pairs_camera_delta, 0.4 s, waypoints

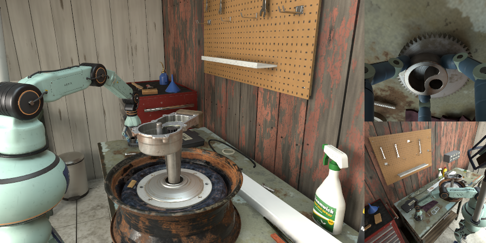R -283 106 1611, 3 95 30, 98 -8 17, 48, tips 0 -30 145, 27 16 146, -30 16 146. Base. Camera 610, -3 -95 -30

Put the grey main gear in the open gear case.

position x=-1 y=-2 z=+4 rotation rx=+0.4 ry=+18.3 rz=+5.8 grip=-15 thumb thumb_x=+0 thumb_y=+30 thumb_z=-15 index index_x=-39 index_y=-19 index_z=-24 middle middle_x=+39 middle_y=-22 middle_z=-24 | base forward=+0 left=+0 turn_left=+0.0
